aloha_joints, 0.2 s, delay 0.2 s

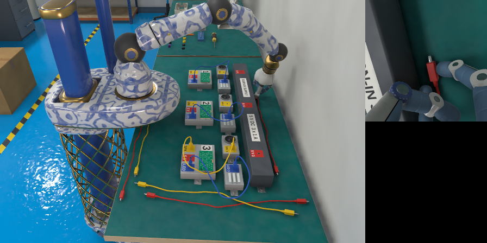R joints -16 66 0 66 24 56 46, 580 238 31, -18 30 -94, 67 -66 -34, 34, tips 0 28 102, 20 12 146, -20 11 146. Torso joints 589. Base. Camera 309 -985 780, -5 79 -61, 100 6 -2
[-0.285, 1.144, -0.006, 1.152, 0.422, 0.984, 0.809, 0.24, 0.000, 0.028, 0.102, 0.020, 0.012, 0.146, -0.020, 0.011, 0.146, 0.589, 0.000, 0.000, 0.000]

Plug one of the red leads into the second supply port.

[-0.275, 1.182, -0.014, 1.110, 0.464, 0.979, 0.897, 0.24, 0.000, 0.028, 0.102, 0.020, 0.012, 0.146, -0.020, 0.011, 0.146, 0.589, 0.000, 0.000, 0.000]
